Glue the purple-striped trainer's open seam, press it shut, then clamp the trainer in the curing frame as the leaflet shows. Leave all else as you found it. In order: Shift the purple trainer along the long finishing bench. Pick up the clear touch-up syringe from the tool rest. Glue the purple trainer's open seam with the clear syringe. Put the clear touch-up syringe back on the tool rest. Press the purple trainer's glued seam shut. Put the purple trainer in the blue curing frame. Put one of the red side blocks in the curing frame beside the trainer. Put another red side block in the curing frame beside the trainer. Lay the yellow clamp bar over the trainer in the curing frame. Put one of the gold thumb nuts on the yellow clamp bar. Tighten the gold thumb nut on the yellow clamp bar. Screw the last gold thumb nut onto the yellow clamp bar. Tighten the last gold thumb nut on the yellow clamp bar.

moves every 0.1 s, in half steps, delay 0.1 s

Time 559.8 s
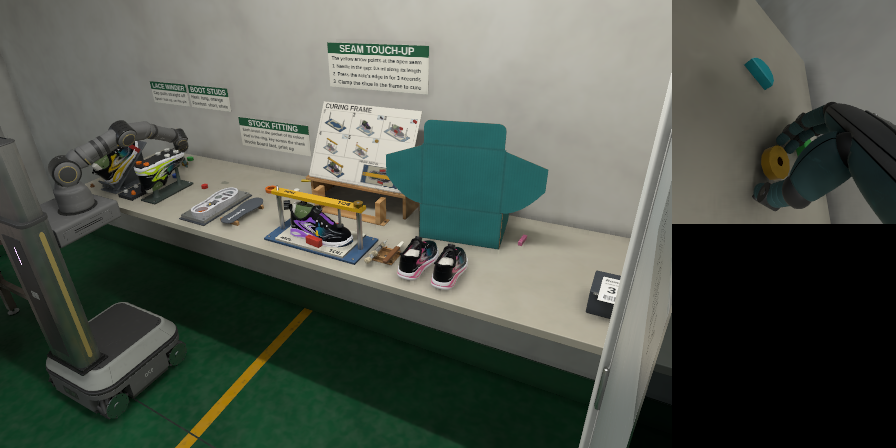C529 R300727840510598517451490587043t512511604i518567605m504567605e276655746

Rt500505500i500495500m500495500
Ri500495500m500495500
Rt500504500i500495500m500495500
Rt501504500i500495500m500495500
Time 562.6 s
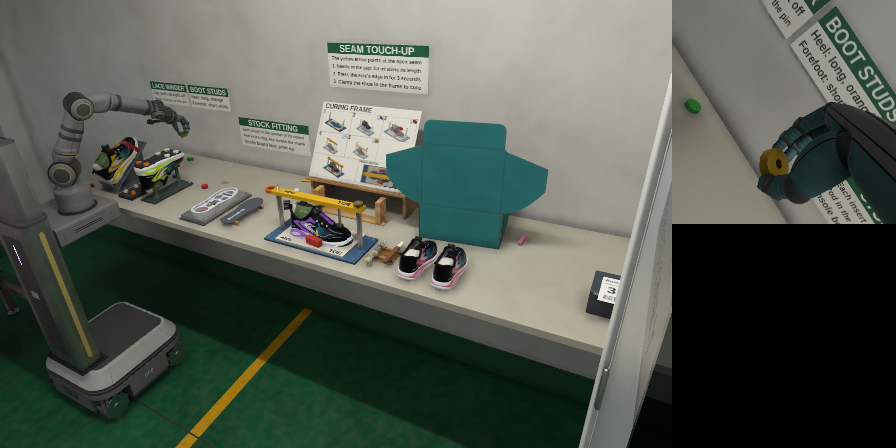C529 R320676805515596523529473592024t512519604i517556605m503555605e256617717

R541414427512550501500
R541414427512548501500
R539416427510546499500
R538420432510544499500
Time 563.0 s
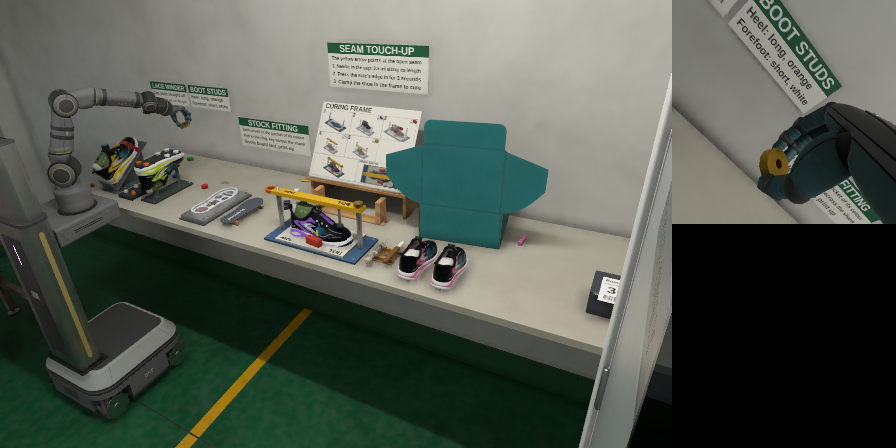C529 R326662793522594525553467578024t512519604i517556605m503555605e245612713

R534428438510540499500
R529440449508534498500
R521458464506524499500
R513476480503514499500
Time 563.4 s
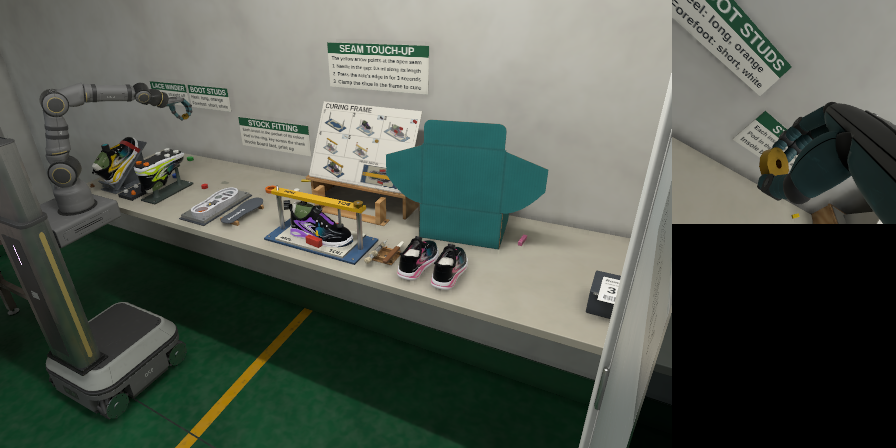C529 R332650783527593525568463563024t512519604i517556605m503555605e238611711

hold
hold
Rt500514497i500491498m501496499
hold
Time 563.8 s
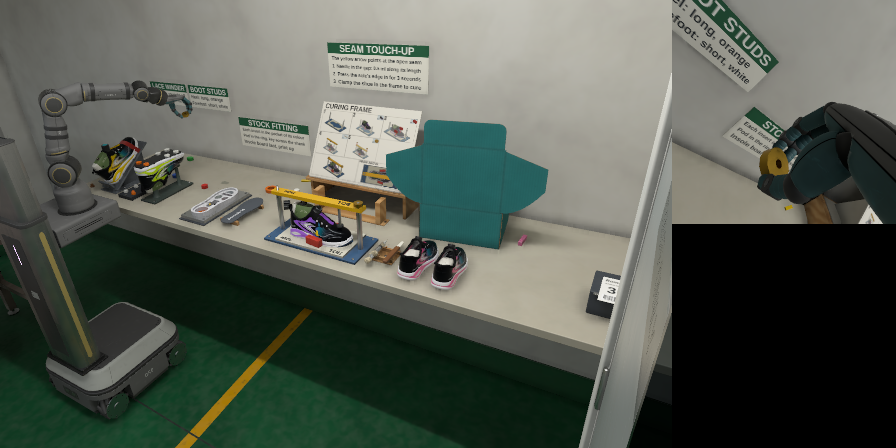C529 R333648781529593524571463560024t512519604i517556605m503555605e237610711

hold
B499497500
B497491500
B494483500
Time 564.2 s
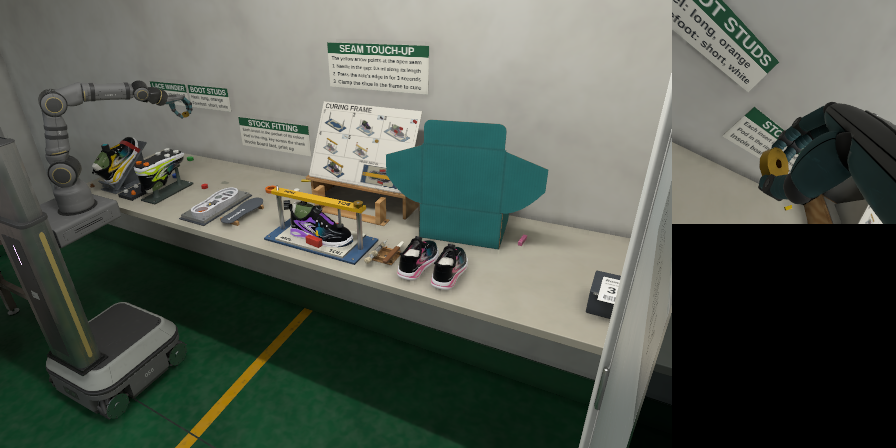C529 R333648781529593524571463560024t511519604i518555605m504555605e237610710

B492476499
B489470499
B487463499
B485457499
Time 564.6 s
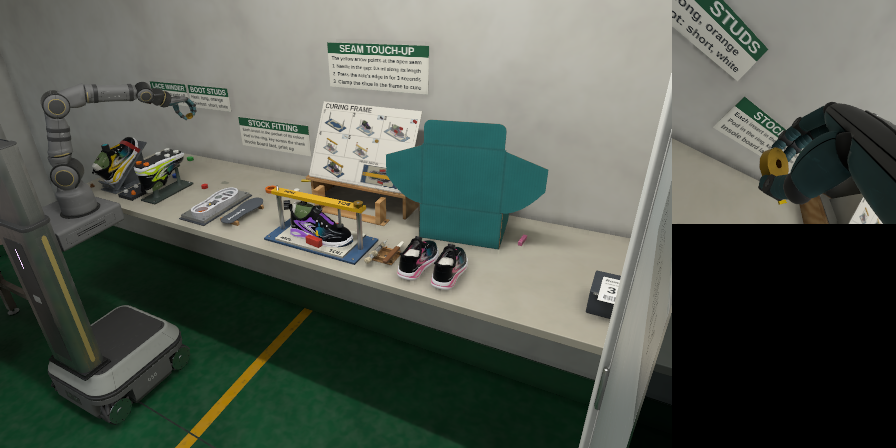C529 R340648773529593524571463560024t511519604i518555605m504555605e243610703

B483451499
B481446499
B480441499
B478437499
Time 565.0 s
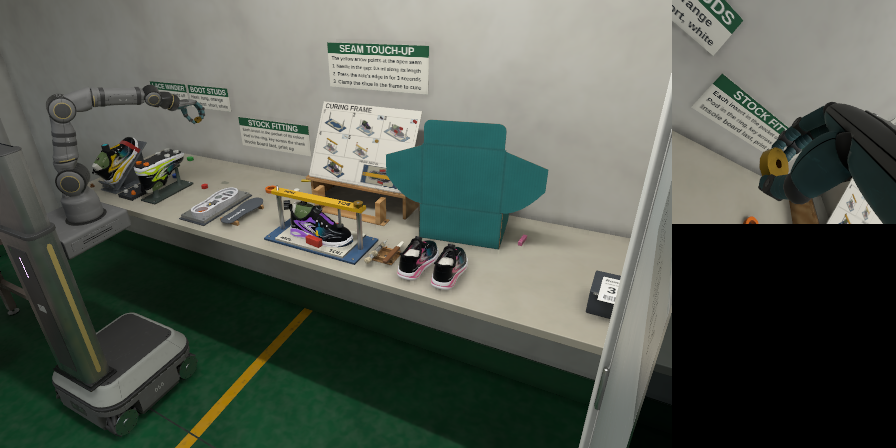C529 R353648756529593524571463560024t511519604i518555605m504555605e255610688

Rt502514497 B477433499
B476430499
B475428498
B474426498
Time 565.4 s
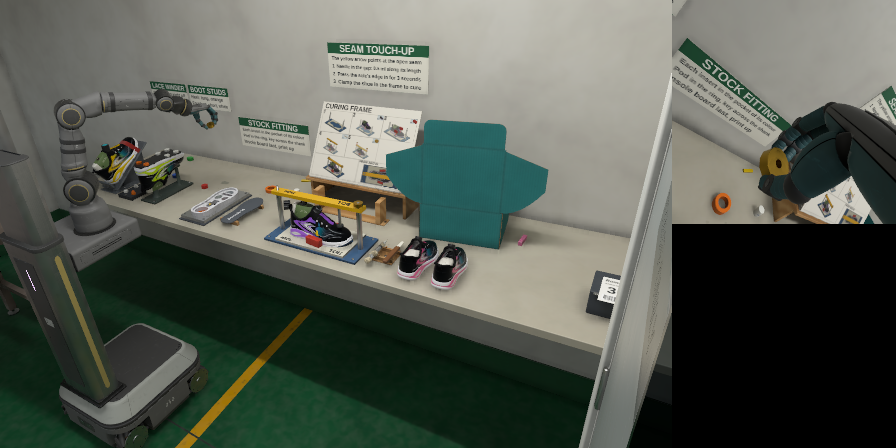C529 R372648734529593524571463559024t512519604i518555605m504555605e273610667

B473425498
B474424499
B474425499
B474426498
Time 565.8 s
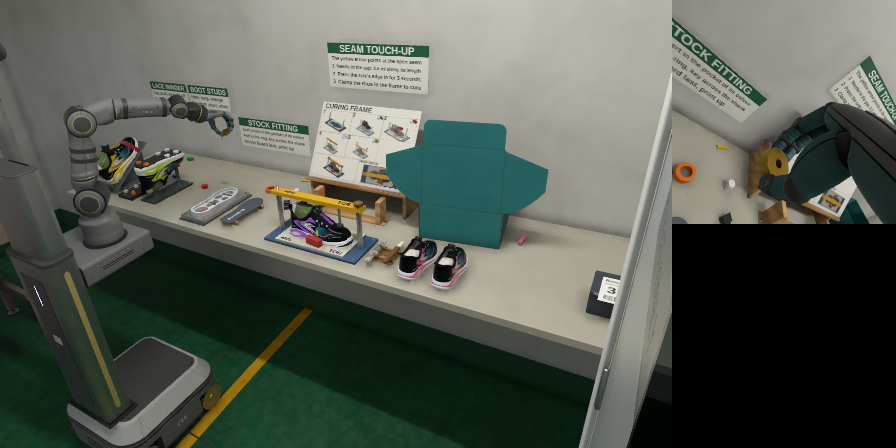C529 R392648709529593524572463559024t512519604i518555605m504555605e293610642

Rt503514497 B474428498
B476430498
B477432499
B478436499
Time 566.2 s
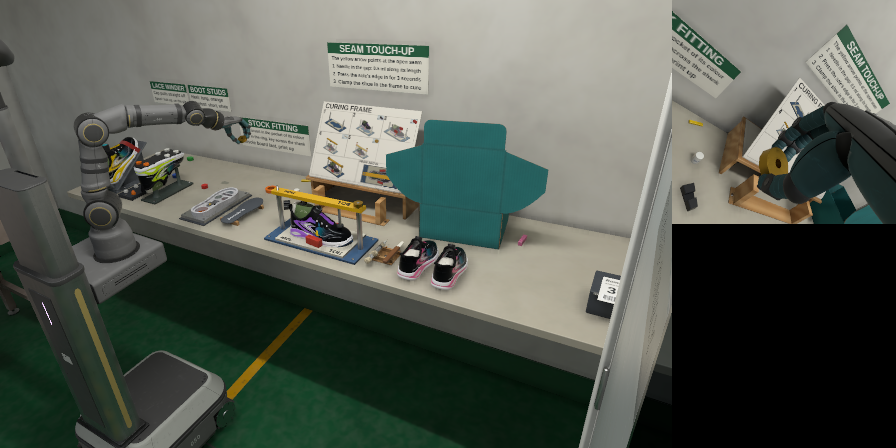C529 R412648685529593524572463559024t513519604i518555605m504555605e312610618

B479440499
B481446499
B483451499
B485457499
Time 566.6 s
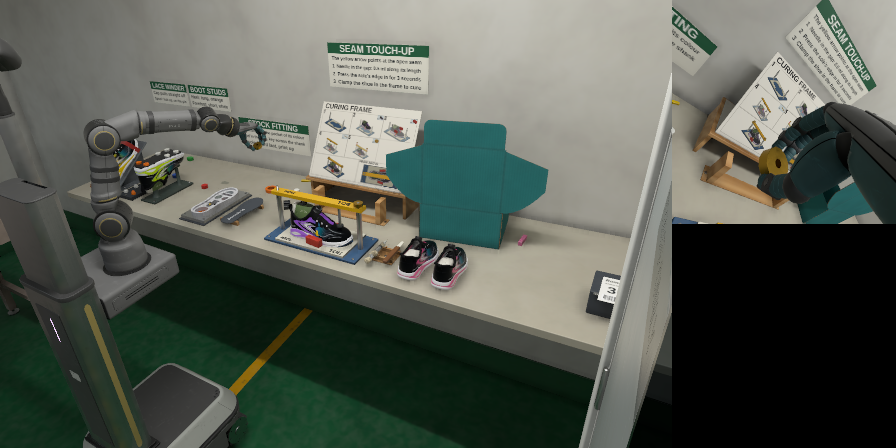C529 R427648665529593524572463558024t513519604i518556605m504555605e328610598

B487462499
B489469499
B491475500
B494483500
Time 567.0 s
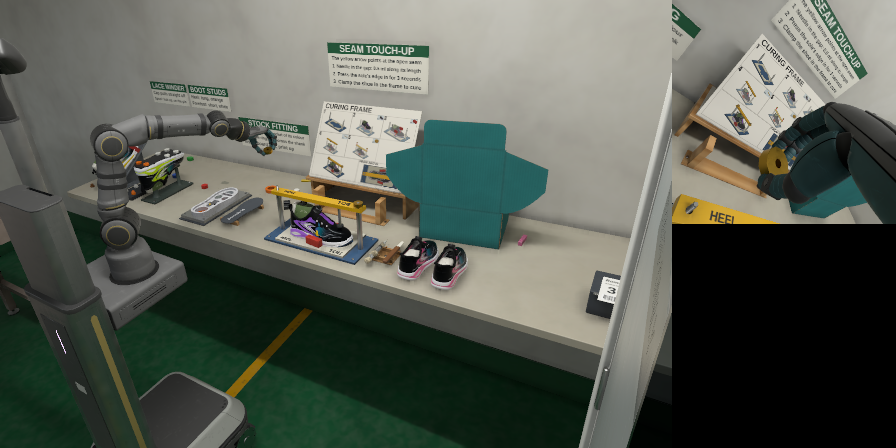C529 R437648653529593524572463558024t513519604i518556605m504555605e338610585

B497490500
hold
hold
hold
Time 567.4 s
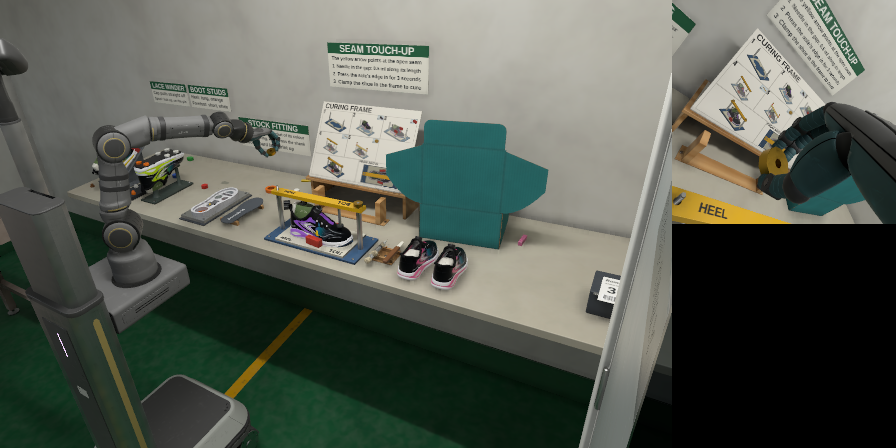C529 R439648650529593524572463558024t513519604i518556605m504555605e342610581

hold
hold
R501538506487502506500
R502576508475504510500
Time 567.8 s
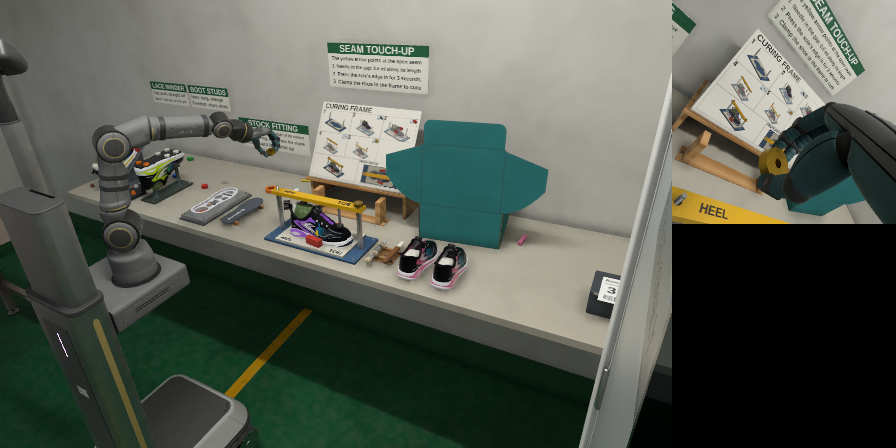C529 R439648650529593524572463558024t513519604i518556605m504555605e341610582

R501604513465504513500
R504604512463504512500
R502590511467504510500
R502576508473504508500
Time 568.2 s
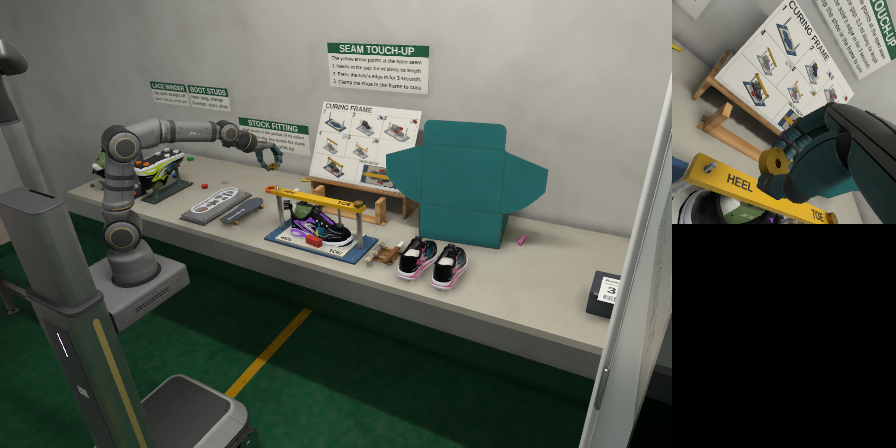C529 R439664651523597506575479562024t513519604i518556605m504555605e347612584

R500558507479502506500
R502542504485502504500
R501524503
Rt500514497
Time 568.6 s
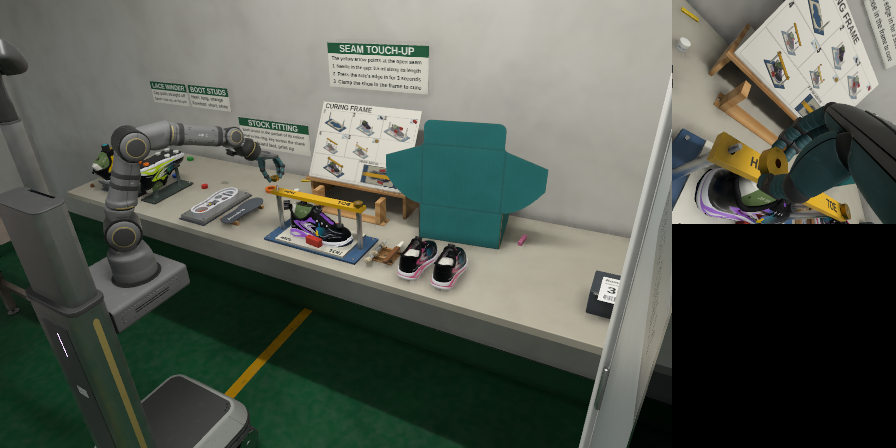C529 R439673652520598495577488563024t513519604i518556605m504555605e352613588

R500502500
hold
hold
R502504511501500503500
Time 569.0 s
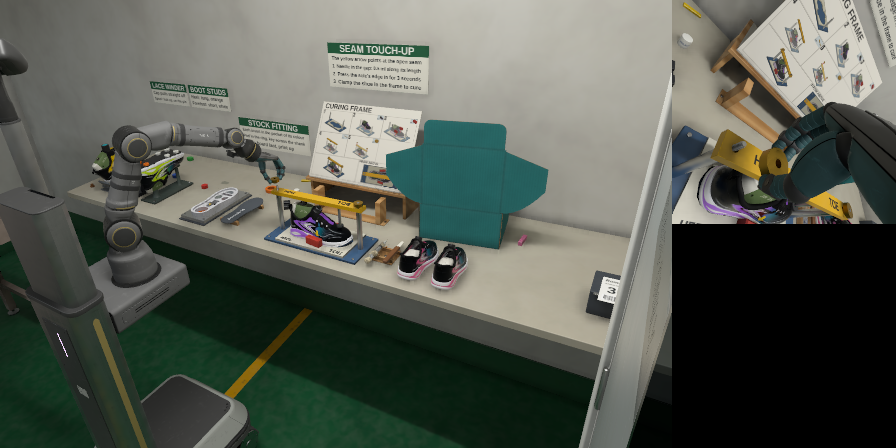C529 R439675652519598493577489563024t512519604i518555605m504555605e353614588

R503510521
R502514533
R502516533501500503500
R502516530
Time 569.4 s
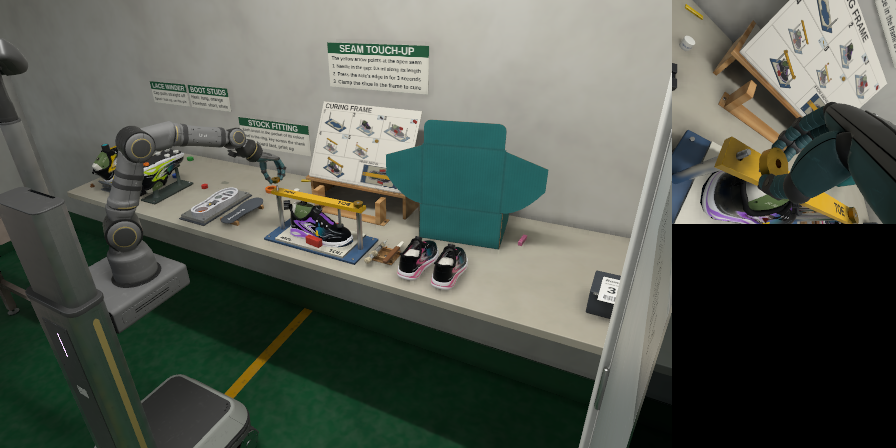C529 R439676655518598493577490563024t512519604i518555605m504555605e354615590

R501518524501500503500
R501518517
R501516510502500501500
hold
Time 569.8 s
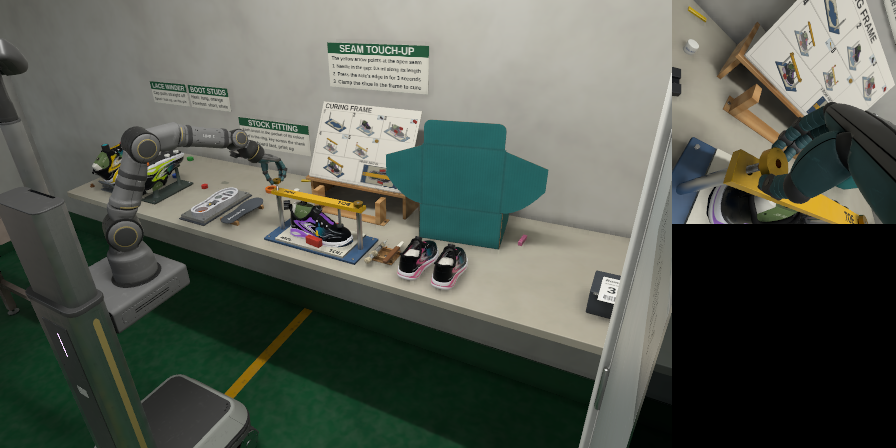C529 R439679659517598493578491563024t512519604i518555605m504555605e357616592

hold
hold
R501500498
hold
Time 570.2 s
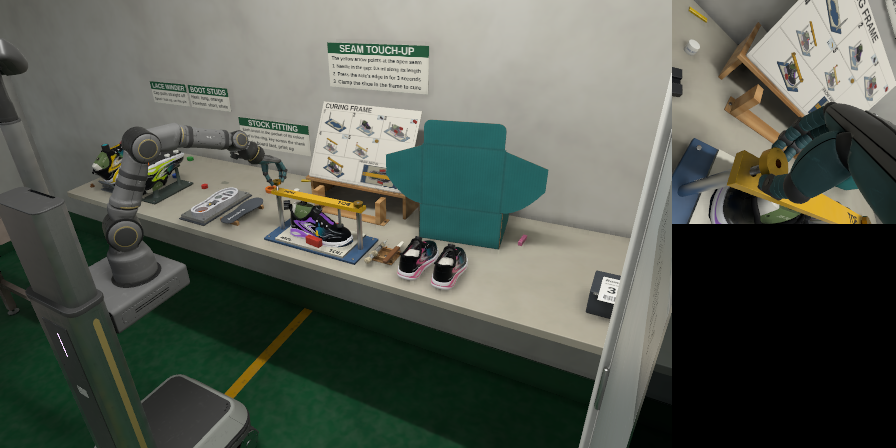C529 R439680660517598494577491563024t512519604i518555605m504555605e357616593

hold
hold
hold
R500502500t502514497
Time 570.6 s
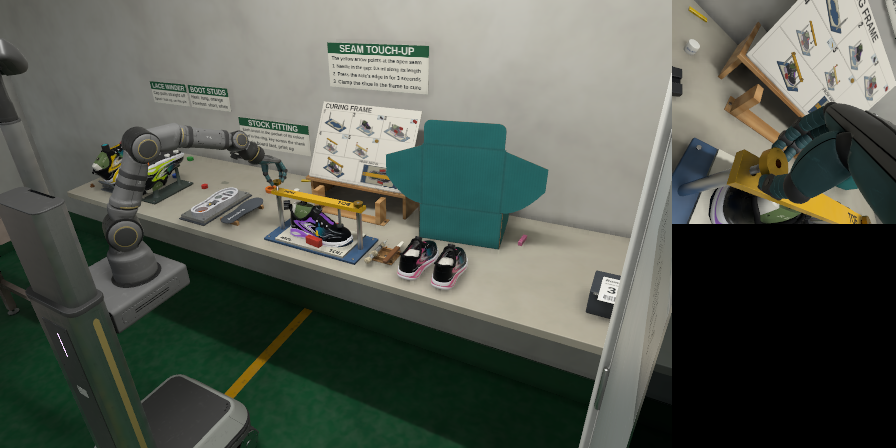C529 R439680659517598494577491563024t512519604i518555605m504555605e357616592

R499506502
R499510502
R502512501
R502512501
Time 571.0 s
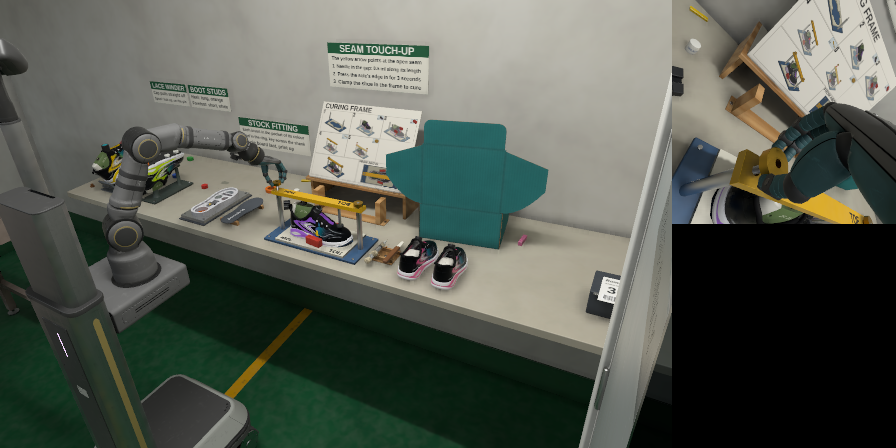C529 R439681660517598494577491563024t513519604i518556605m504555605e357616593

R503512499
R500512500
R500514500
R500510500
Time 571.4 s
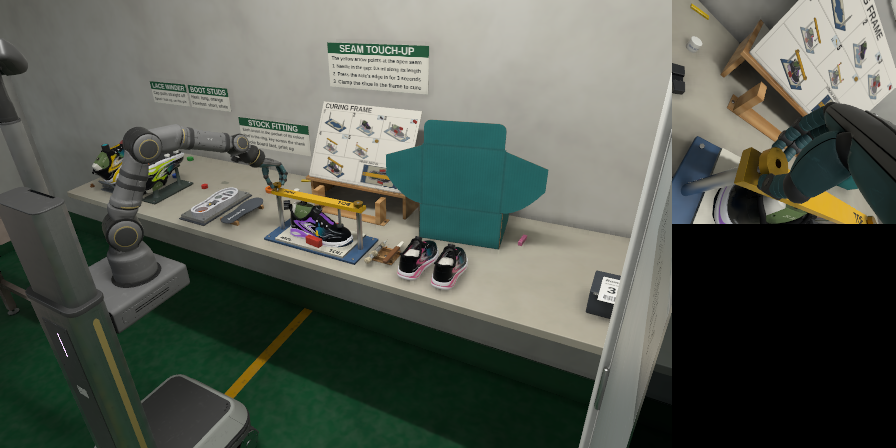C529 R439683660517598494577491563024t513519604i518555605m504555605e358617593

hold
hold
R503504502500488507500t501511498i499493498m500497499
R505504503502474516500t500504500i500498500m500499500
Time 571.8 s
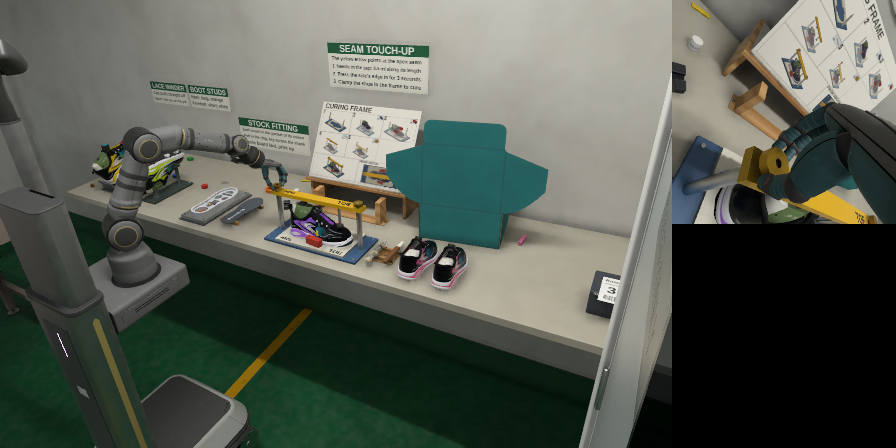C529 R439684660517598494577491563024t513519604i518555605m504555605e358617593

R506504506503464521500t500499500i500501500m500501500
R509504508505460522500t500499500i500502500m500502500
R508502513506460521500t500499500i500502500m500503500
R509500515505462518500t500499500i500503500m500503500
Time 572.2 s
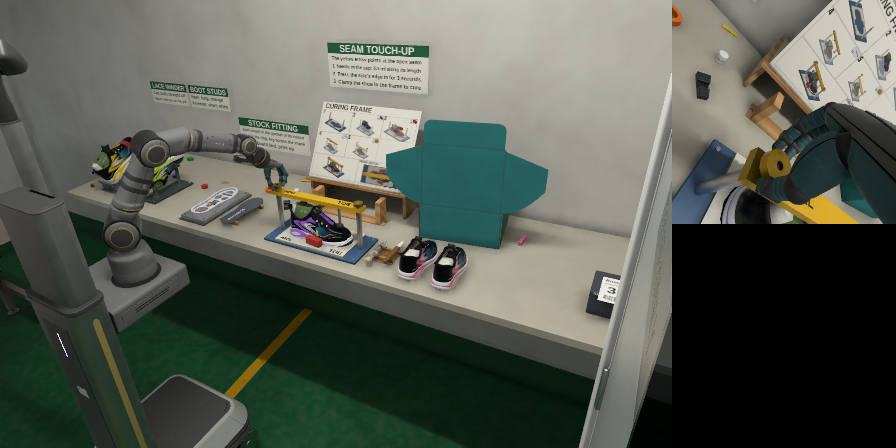C529 R440684660508600497567497574028t512515605i518556605m504556605e364619590

R502500526506472513500t500498500i500507500m500507500
R499500538t500493499i500512500m500513500
R500500543t500491499i500514500m500514500
R506500545t501494499
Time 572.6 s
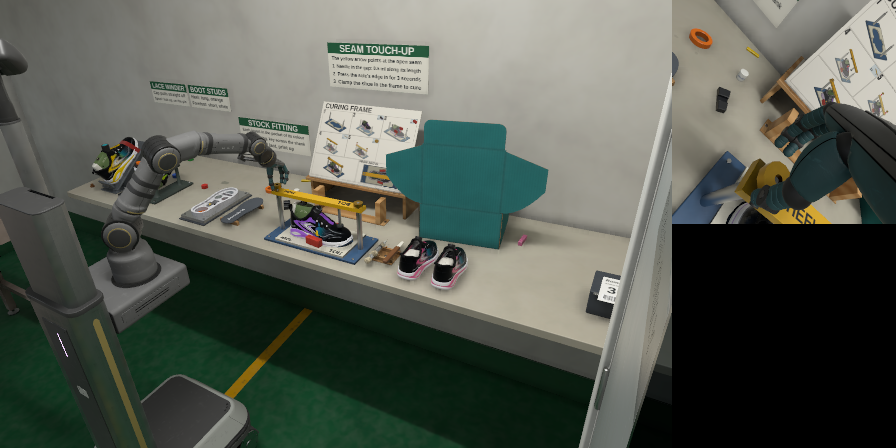C529 R440685663500600500554500584045t512505605i518563605m503563605e371623588

R519500537t501498500
R529500524500500500500t500501500m500502500
R538500508t498504501
R540500490t495506500
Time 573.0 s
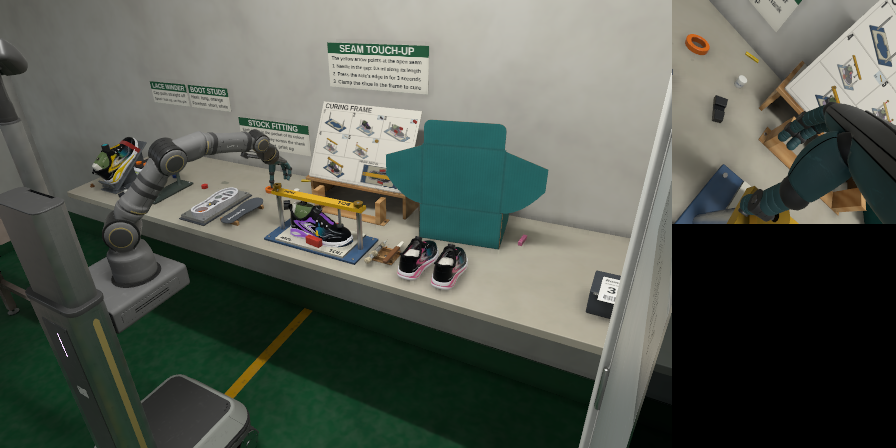C529 R442685670499600500553500585063t518497604i518573605m503573605e374626592

R534500474t492507501
R525500462t488507501
R511500454t484504501
R498502456t480499500
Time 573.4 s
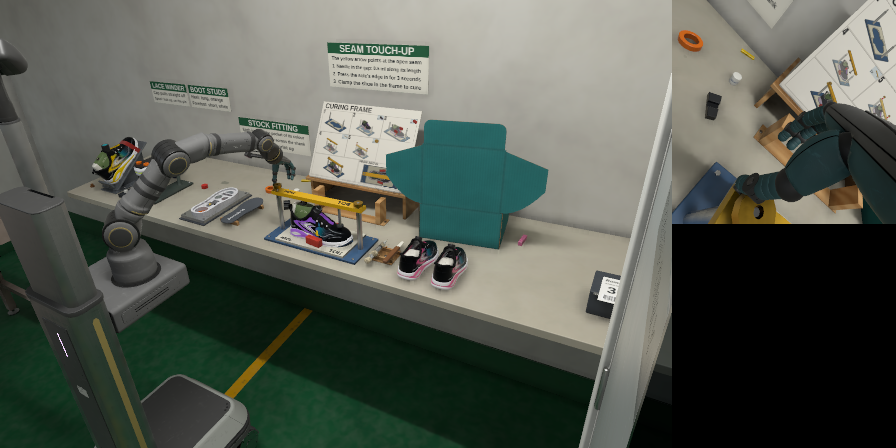C529 R445684668499600500554500584052t529509604i518573605m503573605e376628593

R487504462t475493499
R477504473498496499500t472486499
R479504488t470481498
R484504506t470482497
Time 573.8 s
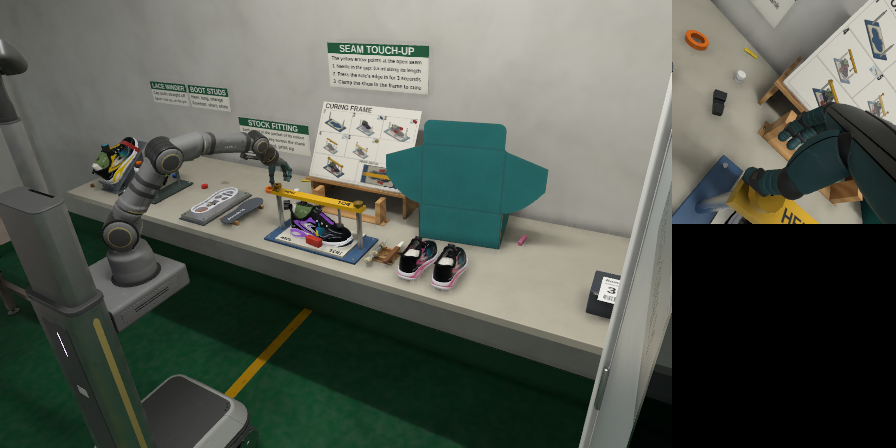C529 R441684665499600500554500584051t523509604i518573605m503573605e373625590

R497502527t476492495
R502502537t489497497
R517500533t496501499
R529498524t503506502
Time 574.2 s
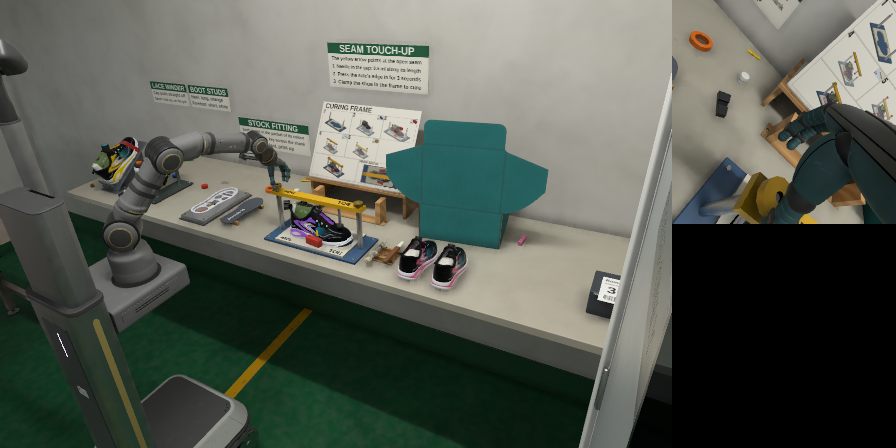C529 R440685667500600500553500585067t496493600i518573605m503573605e372625591

R538498515t507511503
R540500505t508516504
R529504493t511520504
R512504479t515514503
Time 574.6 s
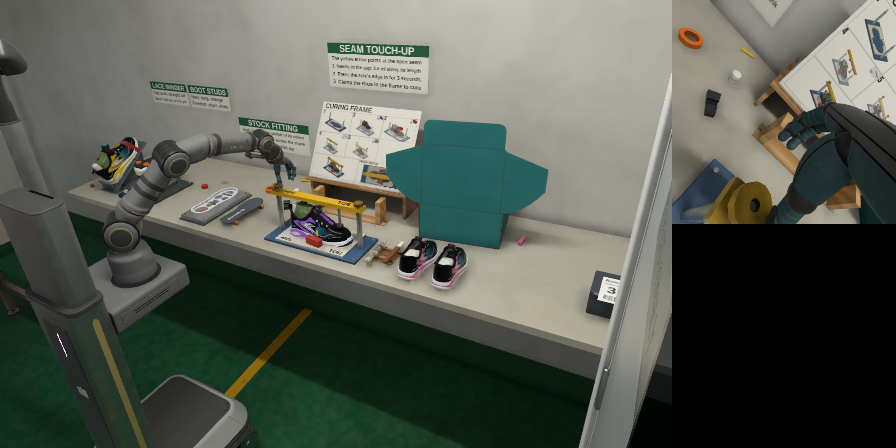C529 R446685668500600500553500585062t497499601i518573605m503573605e376628593

R494500465t513509501
R482500469t513505501
R471500478t512501501
R461500493t511497501
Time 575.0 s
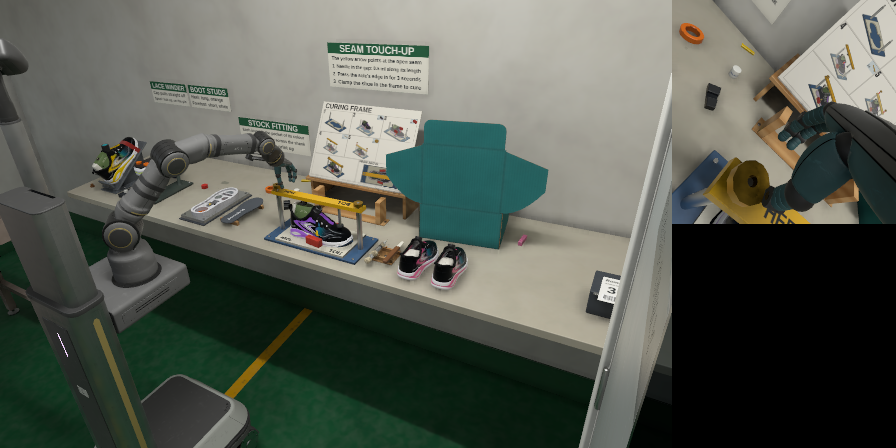C529 R446685663500600500553500585049t507512603i518573605m503573605e376627590

R458500513t512495501
R464500529t514495501
R478500541t515499501
R499500542
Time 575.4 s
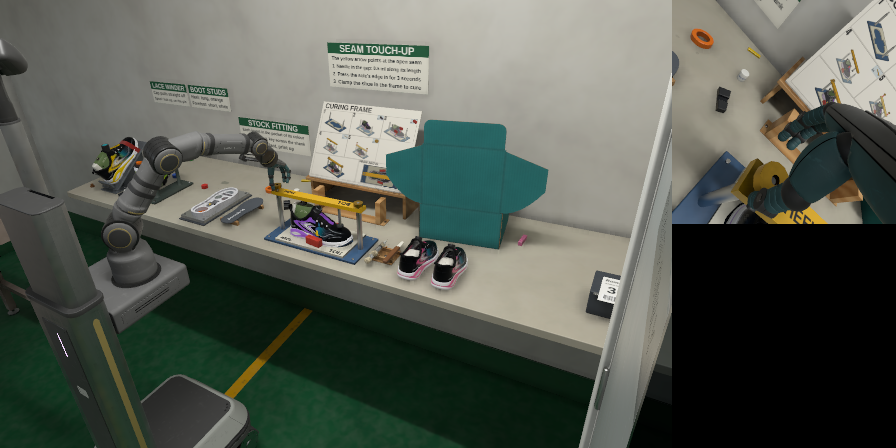C529 R441685663500600500552500585058t513502604i518573605m503573605e372624589

R517502533t500501501
R530500520t493501500
R534500506t492501500
R537500491
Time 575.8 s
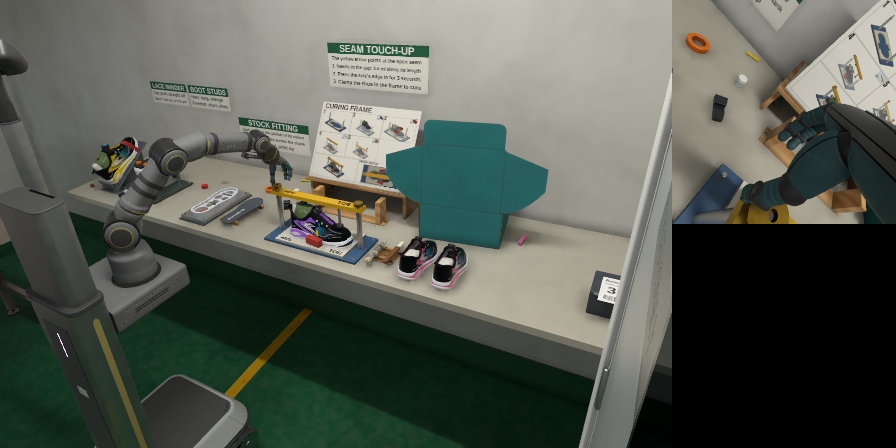C529 R442685670500600500553500585057t520504605i518573605m503573605e374627593

R532500473t492501500
R522500459t490499500
R506502454t485495500
R489504455t483488500
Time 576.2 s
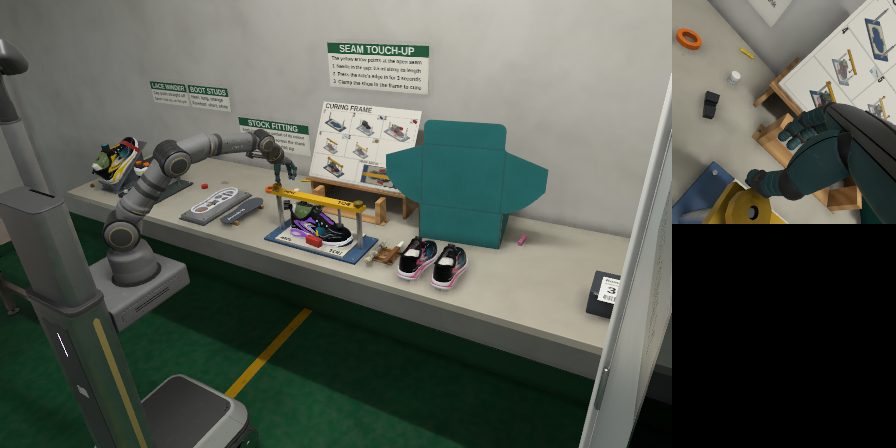C529 R446684668500600500554500584043t523518604i518573605m503573605e376629593

R477506463t483480499e483476467
R464508474t486471499
R466506490t495468498
Rt501478498
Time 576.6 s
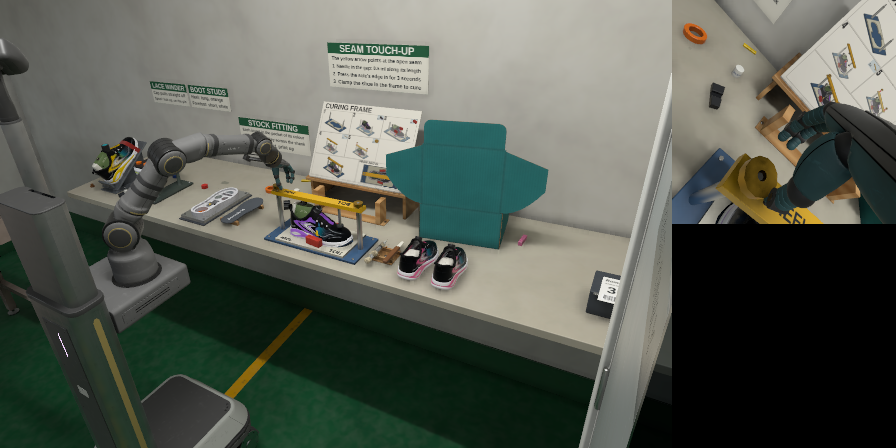C529 R443685663500600500553500585055t502506603i518573605m503573605e374625589

Rt507496500
Rt509507502
Rt509511502
Rt505508502
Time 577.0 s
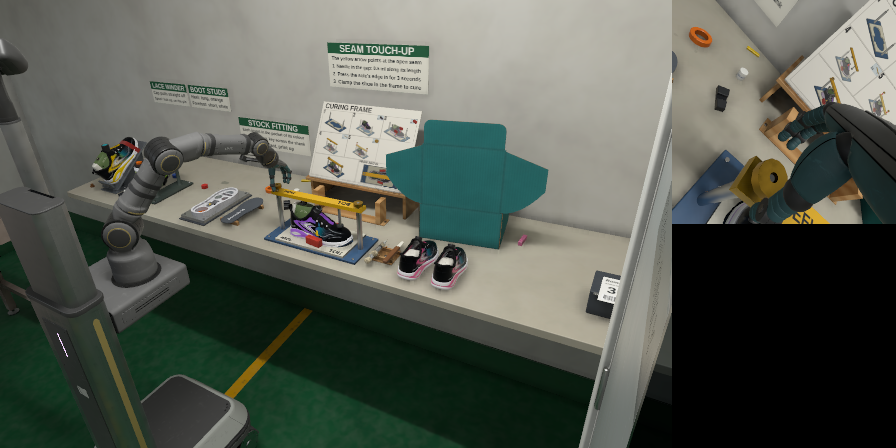C529 R441685663500600500553500585062t509498603i518573605m503573605e373624588

R496500507t503505501
R489500517t502505501
R488500528
R496500536t501506500
